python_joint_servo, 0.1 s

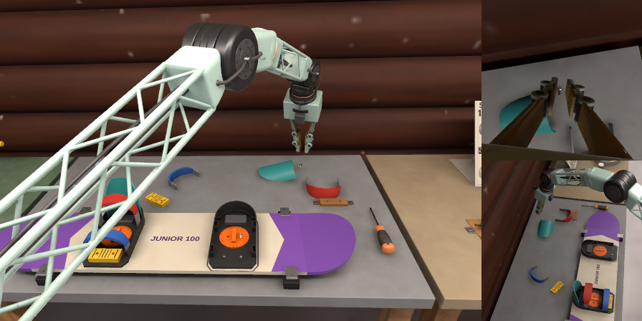R joints 29 68 46 5 49 -13, 1071 -544 92, 30 -9 -95, -31 -95 -1, 19. Torso joints 145. Camera -92 -367 717, 86 5 -51, 4 -100 -3
arm.servo_j([0.500, 1.181, 0.795, 0.087, 0.849, -0.231])
arm.gripper.move(0.019)
torso.move(0.145)

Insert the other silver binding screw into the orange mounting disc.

arm.servo_j([0.500, 1.175, 0.842, 0.094, 0.780, -0.241])
